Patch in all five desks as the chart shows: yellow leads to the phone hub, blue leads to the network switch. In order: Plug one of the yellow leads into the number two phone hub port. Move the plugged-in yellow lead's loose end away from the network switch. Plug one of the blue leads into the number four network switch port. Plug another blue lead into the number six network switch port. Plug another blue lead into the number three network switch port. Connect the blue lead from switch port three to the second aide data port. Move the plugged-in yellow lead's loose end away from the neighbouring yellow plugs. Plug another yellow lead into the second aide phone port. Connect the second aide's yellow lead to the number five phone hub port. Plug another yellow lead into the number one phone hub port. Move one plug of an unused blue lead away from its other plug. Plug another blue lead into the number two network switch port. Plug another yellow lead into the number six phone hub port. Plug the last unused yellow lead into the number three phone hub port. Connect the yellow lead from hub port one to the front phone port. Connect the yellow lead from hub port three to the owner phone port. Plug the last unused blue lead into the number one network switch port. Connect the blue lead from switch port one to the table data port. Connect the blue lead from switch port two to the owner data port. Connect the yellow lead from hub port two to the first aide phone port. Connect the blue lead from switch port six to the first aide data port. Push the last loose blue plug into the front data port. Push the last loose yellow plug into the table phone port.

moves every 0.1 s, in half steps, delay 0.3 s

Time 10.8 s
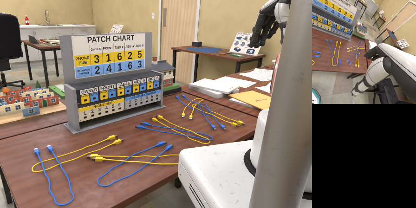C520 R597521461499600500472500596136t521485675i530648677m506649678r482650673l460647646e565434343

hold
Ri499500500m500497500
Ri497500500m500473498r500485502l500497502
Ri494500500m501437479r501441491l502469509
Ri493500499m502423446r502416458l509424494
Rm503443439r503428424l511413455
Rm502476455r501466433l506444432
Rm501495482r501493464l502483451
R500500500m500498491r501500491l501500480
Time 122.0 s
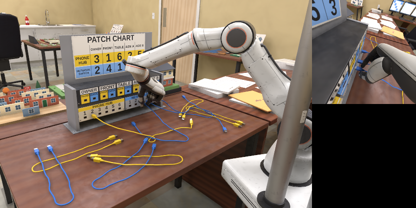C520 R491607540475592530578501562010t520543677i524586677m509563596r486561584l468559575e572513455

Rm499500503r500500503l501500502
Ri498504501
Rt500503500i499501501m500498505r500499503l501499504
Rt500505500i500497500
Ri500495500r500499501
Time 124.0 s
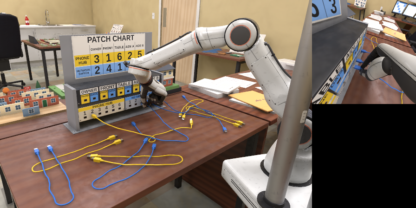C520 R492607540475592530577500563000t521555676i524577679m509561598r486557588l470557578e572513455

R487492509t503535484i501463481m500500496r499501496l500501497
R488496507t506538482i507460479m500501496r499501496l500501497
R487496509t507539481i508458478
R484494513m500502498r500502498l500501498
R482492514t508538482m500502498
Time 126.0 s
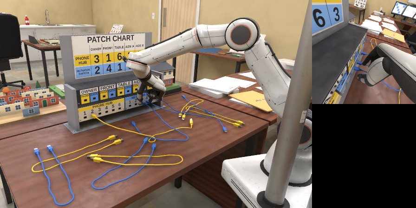C520 R493599537477593529579500562025t521534677i521599678m509561605r486558590l469557582e575510453

R428534408484520488500
R447550433487516493500
R472558462491510496500l501500500
R489550485
R497534495
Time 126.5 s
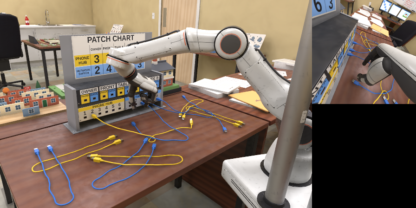C520 R481604512491598520589499546023t521535677i522598678m509561605r486557593l469555585e557525451

R500516498
R502504499
hold
hold
Rt500503500i500496500
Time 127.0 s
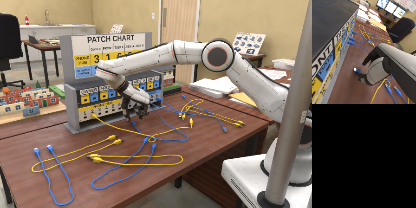C520 R479612509492598518590499544023t521535677i522598678m509561605r486557593l470556584e554529451

R502504500500504500500t500502499i500497499
R502508500500506500500t500502500
R502510500500508500500t500501500i500498500
R502508500500508502500i500498500m500500499r500500499l500500499
R502508500m500500498
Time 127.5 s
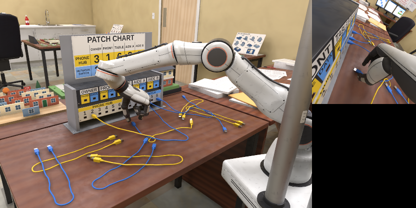C520 R479614510492598518591499542019t522538676i522595678m509561605r486557593l470556584e553530451

R502508500500502500500i499500500m500500501r500500501l500500501
R502508499t500501500i500499500m500501500r499500500l501500500
R502508499i499500500m500500502r500500501l500500501
R502508499t500502500i500499500m499500500
R502508499m500500501
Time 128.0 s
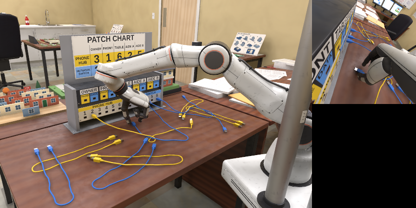C520 R479616510493598518592500539018t522538677i522594678m509562604r486557593l470556584e551532452

R502506499i500499500m500500499l501500499
R502506500m500500501l501500500
R502506500
R502498499
hold
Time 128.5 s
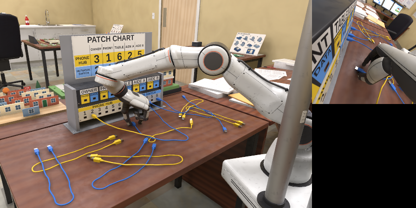C520 R479619510493598518592500539016t522540677i522593678m509561605r486557594l470556584e551532452

Rt499500500
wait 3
R502502500t500502500i500498500
R502504500t500505500i500495500
hold
Rt500505500i500495500
Rt500506500i500495500
R504506501t500506500i500495500
